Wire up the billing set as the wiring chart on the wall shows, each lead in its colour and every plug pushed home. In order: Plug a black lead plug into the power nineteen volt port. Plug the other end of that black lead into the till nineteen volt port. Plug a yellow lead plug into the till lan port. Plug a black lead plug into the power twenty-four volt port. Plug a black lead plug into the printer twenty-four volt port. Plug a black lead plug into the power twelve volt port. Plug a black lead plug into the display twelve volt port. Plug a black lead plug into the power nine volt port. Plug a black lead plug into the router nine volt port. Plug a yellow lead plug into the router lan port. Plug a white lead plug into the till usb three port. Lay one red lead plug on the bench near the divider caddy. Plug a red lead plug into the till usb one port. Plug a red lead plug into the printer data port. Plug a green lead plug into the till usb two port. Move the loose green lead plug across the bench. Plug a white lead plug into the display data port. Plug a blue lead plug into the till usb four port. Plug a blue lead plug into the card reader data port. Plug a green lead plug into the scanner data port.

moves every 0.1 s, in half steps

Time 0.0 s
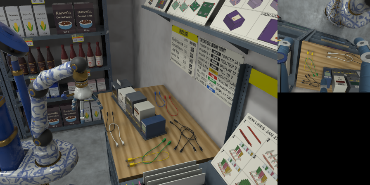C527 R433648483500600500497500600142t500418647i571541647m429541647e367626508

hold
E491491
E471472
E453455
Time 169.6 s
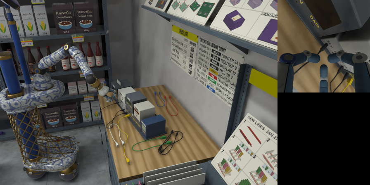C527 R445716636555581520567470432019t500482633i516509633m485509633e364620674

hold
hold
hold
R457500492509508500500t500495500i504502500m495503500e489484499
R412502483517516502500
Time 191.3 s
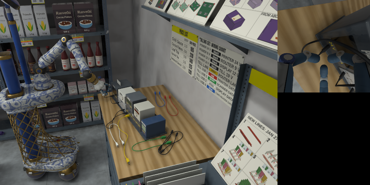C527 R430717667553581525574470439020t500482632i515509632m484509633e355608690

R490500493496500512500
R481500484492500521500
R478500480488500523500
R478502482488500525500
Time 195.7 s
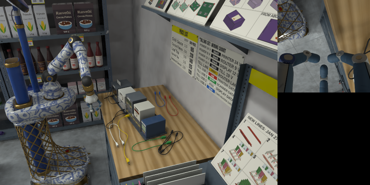C527 R418718594509599505582495443020t500482632i515509633m484509633e383601649

B518433500
B518433500
B518433500
B518433499
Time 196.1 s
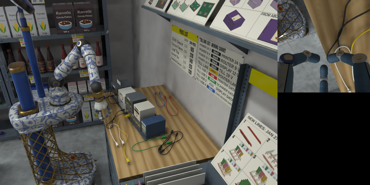C527 R438718571509599505582495443020t500482632i515509633m484509633e404601626

B518435499
B517437500
B516439500
B515443500
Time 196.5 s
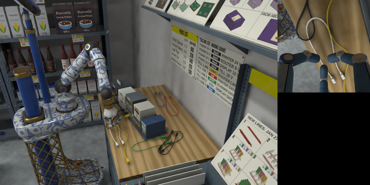C527 R456718549509599505582495443020t500482632i515509633m484509633e423601604

B514448500
B513453500
B512457500
B510463500
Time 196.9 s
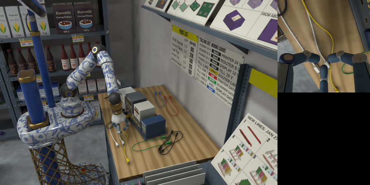C527 R470718534509599505582495443020t500482632i515509633m484509633e437601587

B508469500
B507475500
B505482500
B503489500
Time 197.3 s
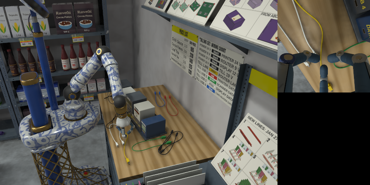C527 R477718526509599505582495443020t500482632i515509633m484509633e445601578

hold
hold
hold
hold
